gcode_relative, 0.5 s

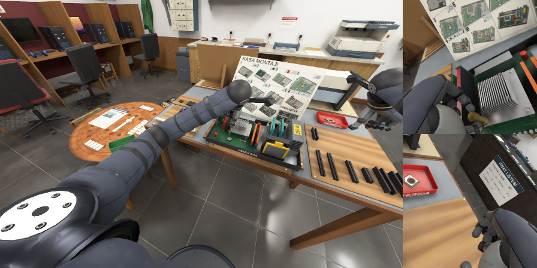R 747 -343 921, 0 1 -100, 56 -83 0, 25, tips 17 19 106, 16 75 108, 6 44 74, -10 40 66, -21 39 60. L 616 122 890, 1 4 -100, -96 -27 -3, 9, tips 16 -30 124, 16 -63 125, 7 -45 70, -10 -42 62, -21 -40 56. Base. Camera 125 36 1261, 66 32 -68, 44 -90 0

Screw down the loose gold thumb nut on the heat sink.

T1 G91 G1 X0.0 Y0.0 Z0.0 A0.0 B0.0 C0.0 S25.4
T2 G91 G1 X0.0 Y0.0 Z0.0 A0.0 B0.0 C0.0 S0.0
T2 M100 (thumb) -3.6 -14.2 -3.2
T2 M100 (index) 2.1 14.0 -3.2
